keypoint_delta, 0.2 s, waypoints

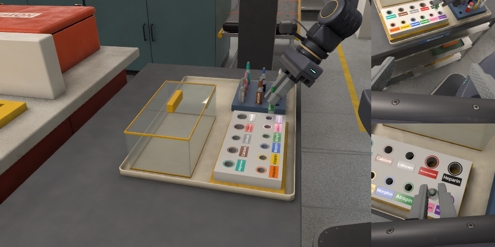R 192 370 737, -60 80 -6, -10 -1 99, 14. L 422 206 481, -50 66 56, 70 -7 71, 110. Camera 1287, -2 51 86, 100 4 0

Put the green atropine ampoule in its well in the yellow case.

R484508466504501493500502483 L500500500
